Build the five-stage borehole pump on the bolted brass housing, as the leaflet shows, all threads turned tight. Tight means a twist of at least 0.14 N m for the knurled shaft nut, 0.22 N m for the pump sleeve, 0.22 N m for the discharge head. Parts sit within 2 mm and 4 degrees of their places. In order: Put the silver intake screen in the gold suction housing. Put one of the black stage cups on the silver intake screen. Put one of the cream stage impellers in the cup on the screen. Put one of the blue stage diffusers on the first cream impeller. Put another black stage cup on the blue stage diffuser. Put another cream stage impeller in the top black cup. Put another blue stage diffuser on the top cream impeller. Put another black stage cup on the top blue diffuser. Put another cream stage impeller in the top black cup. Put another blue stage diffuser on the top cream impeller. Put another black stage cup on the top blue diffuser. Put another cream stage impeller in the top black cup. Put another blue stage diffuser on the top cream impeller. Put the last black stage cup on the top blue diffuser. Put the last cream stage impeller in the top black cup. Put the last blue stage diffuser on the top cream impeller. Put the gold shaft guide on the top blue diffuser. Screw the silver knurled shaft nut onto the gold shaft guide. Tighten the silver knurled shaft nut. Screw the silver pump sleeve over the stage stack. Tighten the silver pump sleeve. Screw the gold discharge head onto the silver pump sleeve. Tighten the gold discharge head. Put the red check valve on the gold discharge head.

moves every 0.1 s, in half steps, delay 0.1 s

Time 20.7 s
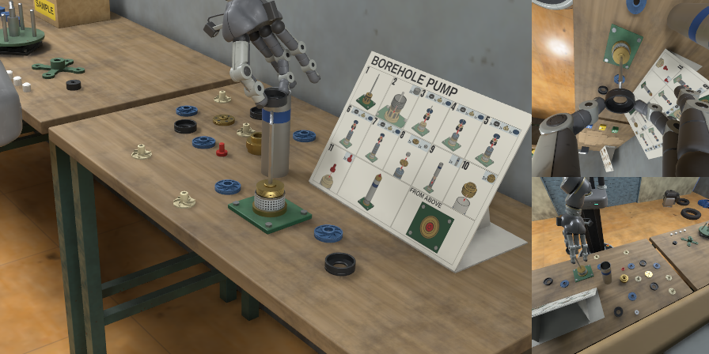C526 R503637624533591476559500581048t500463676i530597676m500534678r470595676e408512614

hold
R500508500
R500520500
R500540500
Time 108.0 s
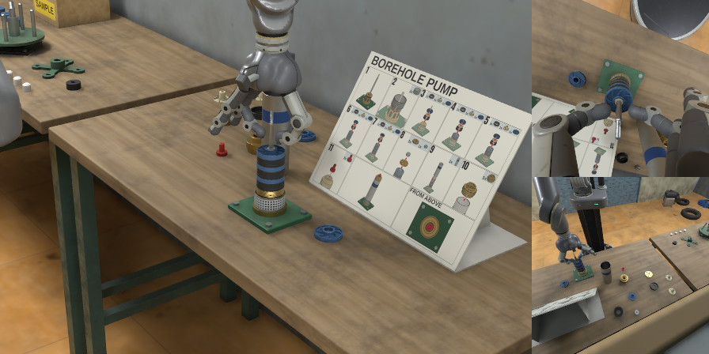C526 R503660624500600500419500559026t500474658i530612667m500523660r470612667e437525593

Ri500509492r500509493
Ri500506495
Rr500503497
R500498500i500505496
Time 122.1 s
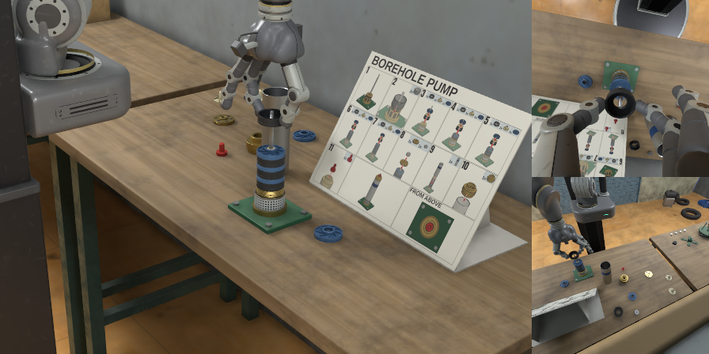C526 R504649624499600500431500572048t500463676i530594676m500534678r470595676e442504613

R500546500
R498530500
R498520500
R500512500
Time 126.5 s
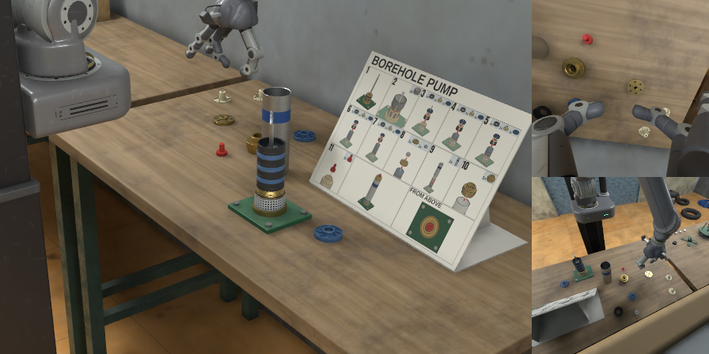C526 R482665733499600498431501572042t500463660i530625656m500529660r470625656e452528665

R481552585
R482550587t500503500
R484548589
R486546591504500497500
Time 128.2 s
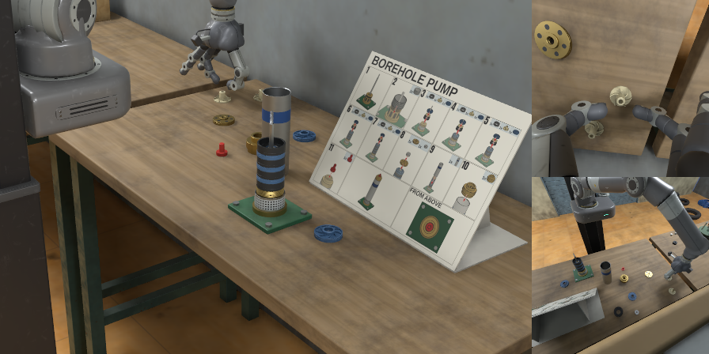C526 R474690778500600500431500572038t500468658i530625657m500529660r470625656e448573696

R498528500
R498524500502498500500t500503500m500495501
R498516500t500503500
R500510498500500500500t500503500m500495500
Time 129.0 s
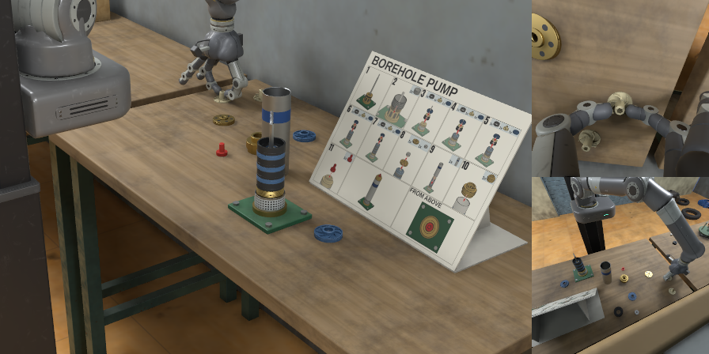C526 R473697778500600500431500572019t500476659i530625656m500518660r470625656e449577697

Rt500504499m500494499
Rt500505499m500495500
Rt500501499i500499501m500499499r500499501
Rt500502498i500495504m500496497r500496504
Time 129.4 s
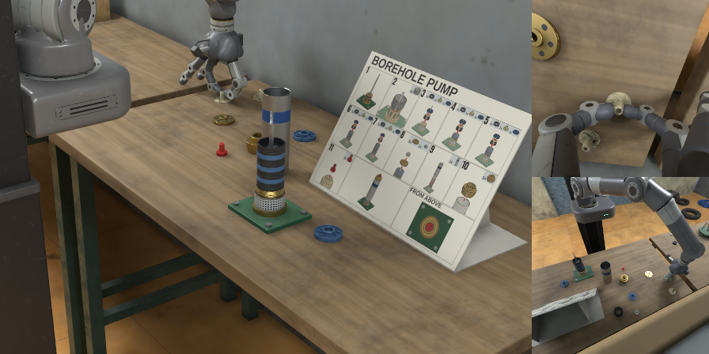C526 R473697778500600500431500572010t500479659i530625657m500513661r470625656e449577697

R500498498i500493506m500495496r500493506
R501488494t500504498i500493506m500493497r500491507
R504474485500502500500i500492506r500490508
R509460462i500492506m500494498r500493505
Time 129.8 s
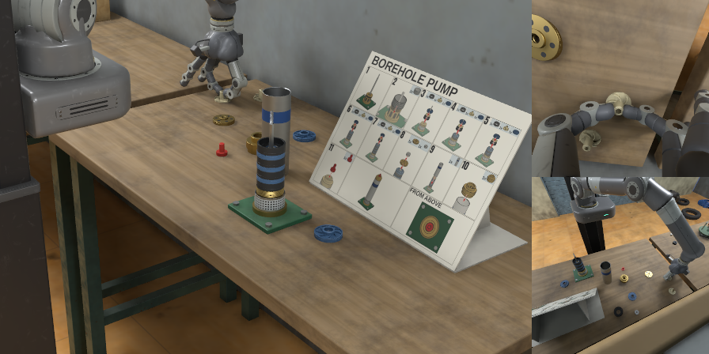C526 R473696777500600500431500572010t500479658i530619662m500512659r470617664e449576696

R514450438502504498500i500492506r500496502
R515444419i500492505r500498502
R516446409500504500500i500492505r500495503
R515450405500506500500i500492505r500493504
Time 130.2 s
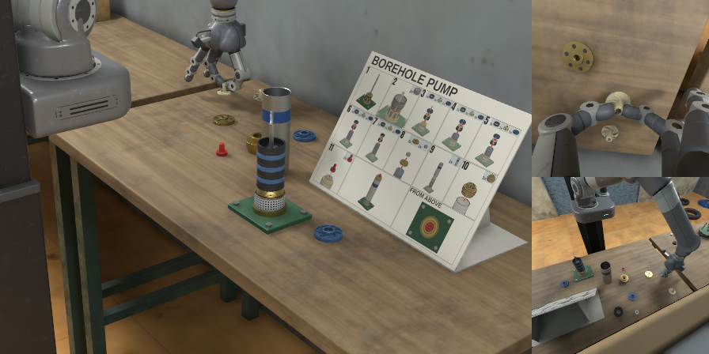C526 R476686765501600501432500574009t500480658i530610669m500512660r470608670e451557689

R515450403i500492505
R515450403498504500500
R513452405498506500500i500497501r500496502
R513454405
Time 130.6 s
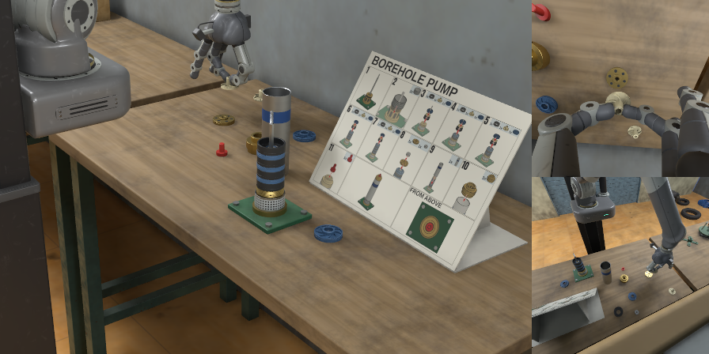C526 R479675743502600502435499576009t500480658i530600674m500512660r470602673e452538675

R515456403498504500500i500499500m500494497r500496502e490438439
R515456401498506500500i500497501r500497501
R515456403498506500500i500496502r500497501
R517458403498506500500
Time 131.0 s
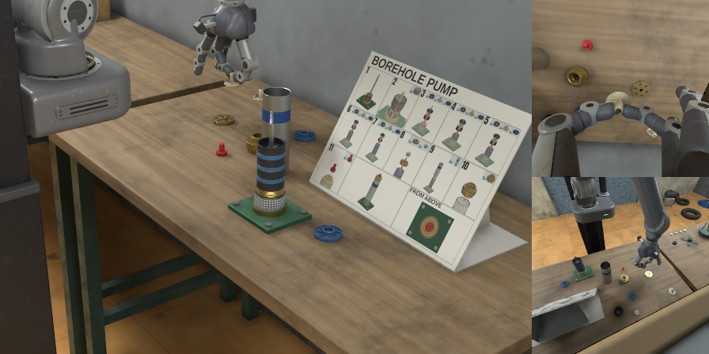C526 R482665722502600503438500578009t500480658i530598675m500512660r470598675e450523660

R519460401i500497501r500498501
R519462401498504500500
R519464401498506502500
R521466400498506502500
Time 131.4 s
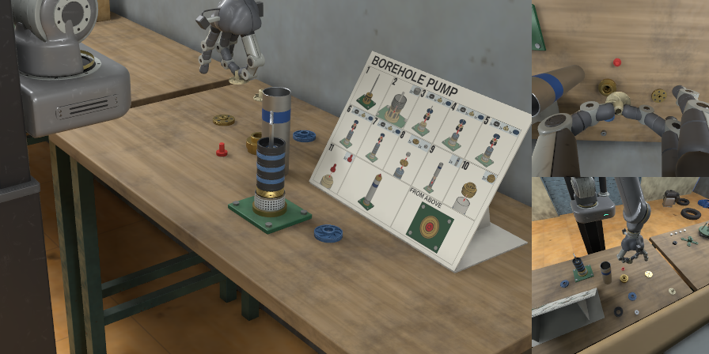C526 R486656700503600502441500581009t500480658i530594676m500512660r470595676e447513644

R523468400498506500500
R525470400
R525472400498504500500
R524474398498504502500
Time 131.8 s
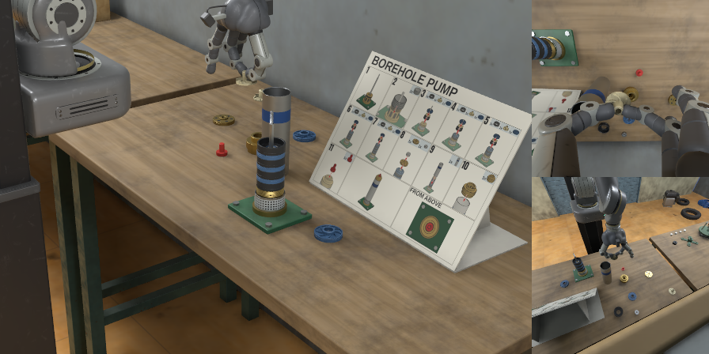C526 R491649677503600502444499583009t500480658i530594676m500512660r470595676e441506630

R524476398498504502500
R526480397496504503500
R526482397496504503500
R526482397498504500500
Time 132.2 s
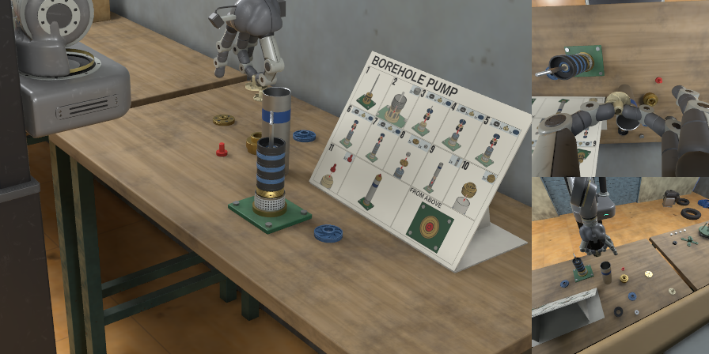C526 R497643654501600502446499584009t500480658i530594676m500512660r470595676e436503620

R527484399498504500500
R522486408
R519490421
R512494444
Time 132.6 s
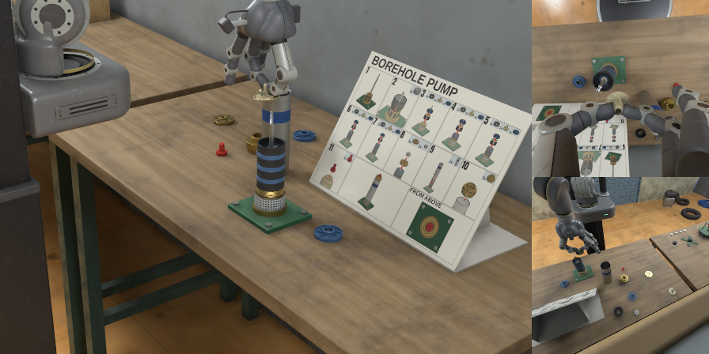C526 R502640633501600501449499586009t500480658i530594676m500512660r470595676e433502614

R508498467498502500500
R504500487
hold
R500500500498500500500
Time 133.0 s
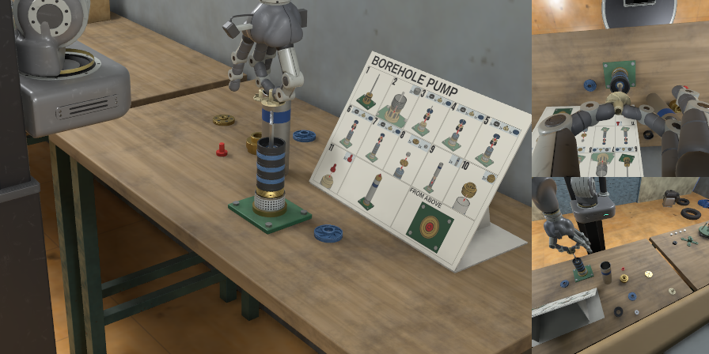C526 R504639624500600501449499586009t500480658i530594676m500512660r470595676e433502613

hold
hold
R498506502500496502500
R498512502502490502500
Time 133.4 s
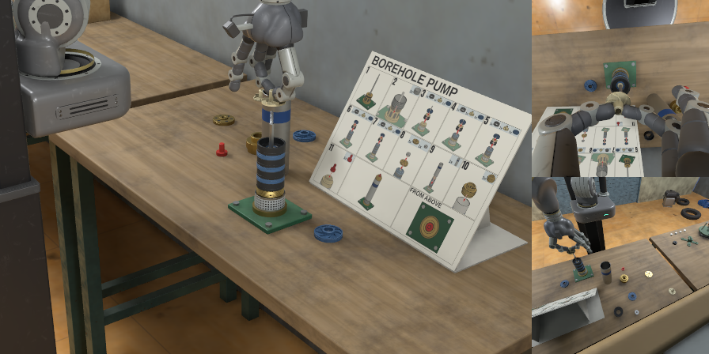C526 R504639624500600500449500586009t500480658i530594676m500512660r470595676e433502613

R498518502502490502500
R498524500502494502500
R498528502502496500500
R500528502
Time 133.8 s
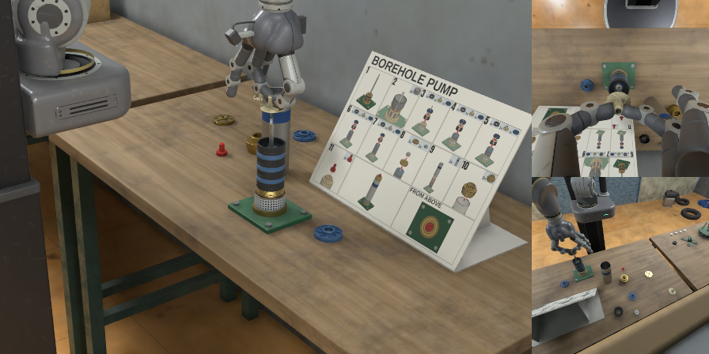C526 R504643624499600502444498583009t500480658i530594676m500512660r470595676e437503613

R500528500
R500528500
R500532500
R500536500
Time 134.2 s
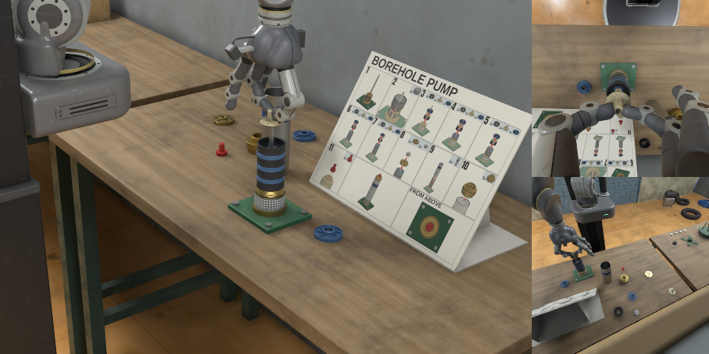C526 R504649624499600502443498582009t500480658i530594676m500512660r470595676e442504614

R500542500
R500544500
R500536500
R500524498
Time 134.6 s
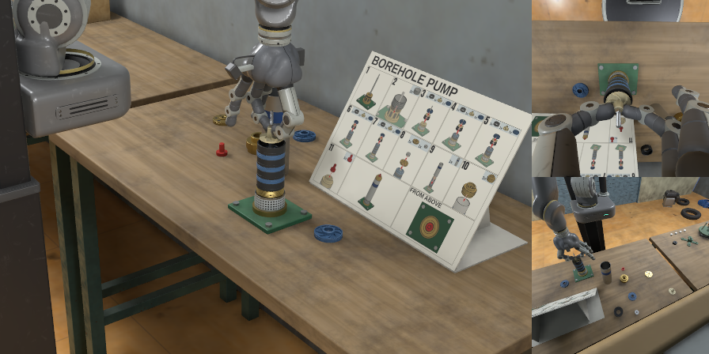C526 R504659625499600502443498582009t500480658i530594676m500512660r470595676e450507615

R500512498
hold
Rt500503499m500493496
hold
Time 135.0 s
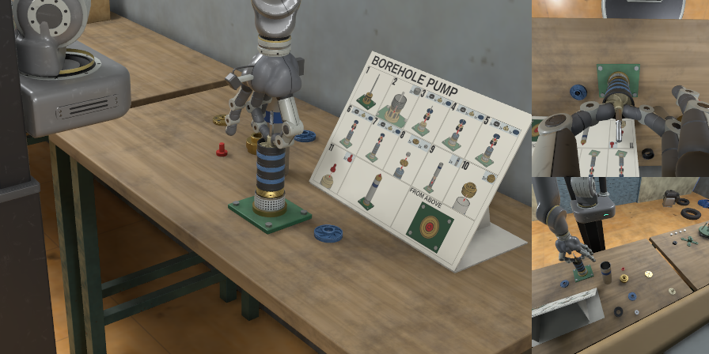C526 R504662624499600502443498582009t500480658i530594676m500512660r470595676e453509615

R500500500
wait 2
R500498500t500501500m500497498
R500498500498500500500t500500499m500499500
R500496500498500498500t500498500m500501500
R500496502498500498500t500497500m500503500
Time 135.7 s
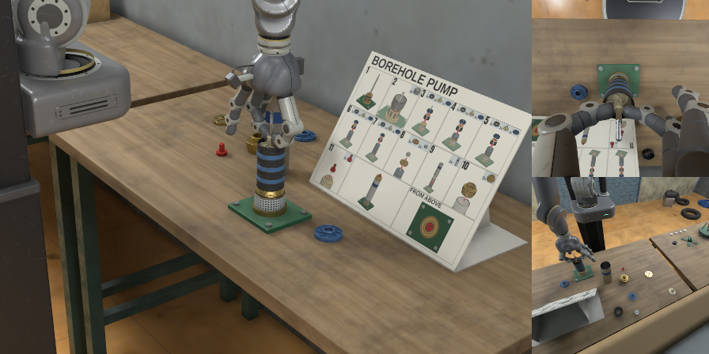C526 R504662624499600501443499582011t500479658i530594676m500513660r470595676e453509615

R503490506t500496500m500504500
R508480513t500492500i500509496m500510500r500508496
R517466534t500488500i500519489m500515500r500517491
R528456557t500492500i500520489m500513500r500520488
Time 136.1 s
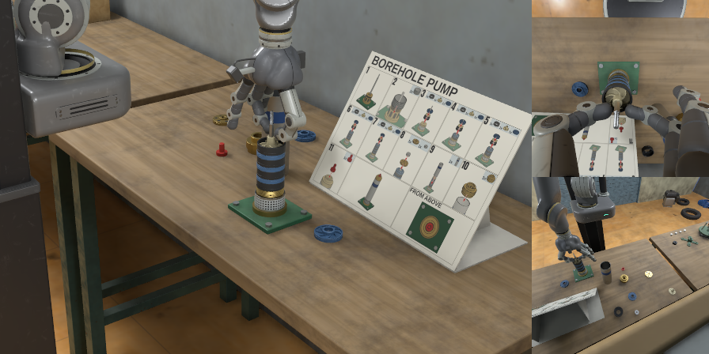C526 R505658627500600500443500582023t500473658i530598675m500520660r470599675e451508616

R539454575i500519488r500519487
R542460585i500512491r500513490
R541472591i500508493r500509492e514512541
R540482598i500505495r500505495e522518545
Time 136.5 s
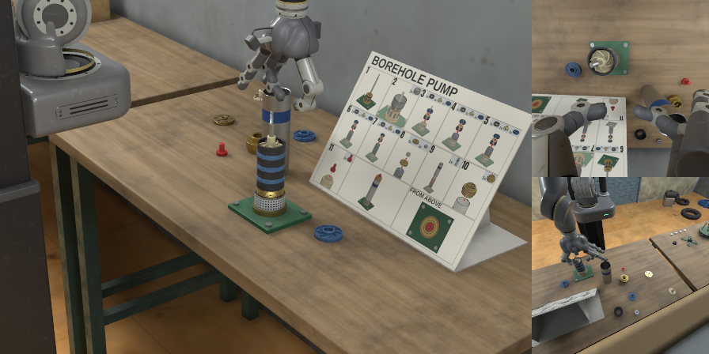C526 R513649644500600500443500582040t500467658i530620661m500530660r470620661e449507621

R536494600500500500500r500503497
R530504599i500502498
R522518600500500500500
R514532601r500501500
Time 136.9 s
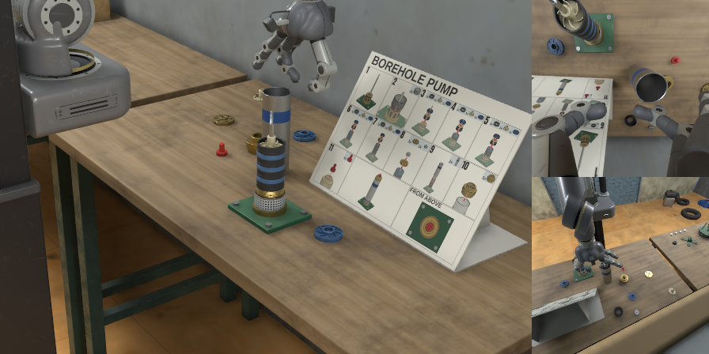C526 R521648666499600500444500583040t500467658i530624657m500530660r470624657e455512631

R507546596
R500554591
R496562585
R495566581
